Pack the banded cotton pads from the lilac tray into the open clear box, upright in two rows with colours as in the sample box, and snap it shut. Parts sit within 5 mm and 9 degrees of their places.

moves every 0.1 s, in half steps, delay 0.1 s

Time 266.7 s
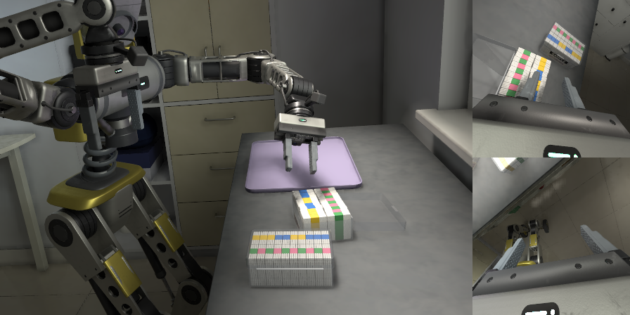C519 R445557447500600500459500409110e376520438 L531597493492567426406471485045e516556603

L532498521499474526500
L534498522499474526500
L532498521499474526500
L530498519499476526500
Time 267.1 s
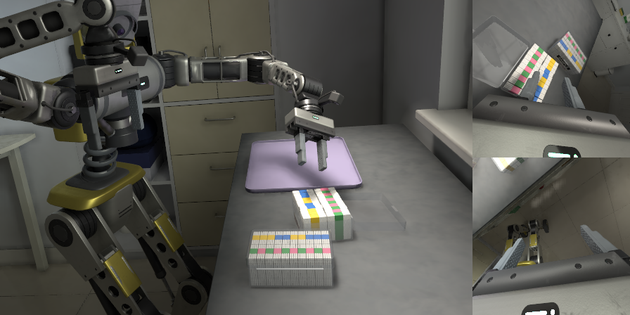C519 R445557447500600500459500409110e376520438 L539596498493565424418453468045e516557607

L530500519500476524500
L530504519500476524500
L532506521499474526500
L532510521499474526500
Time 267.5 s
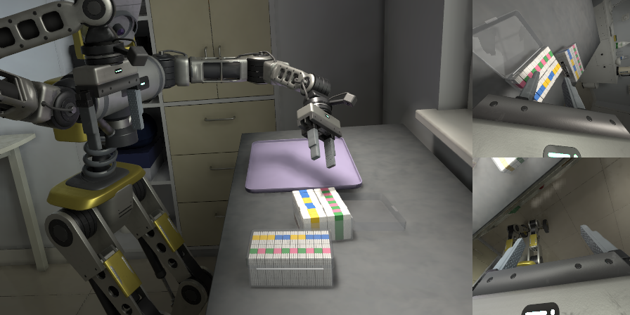C519 R445557447500600500459500409110e376520438 L545597502495563422436438454045e516558610

L532512521499474526500
L532514521499474526500
L535518520499474526500
L532522521499474526500
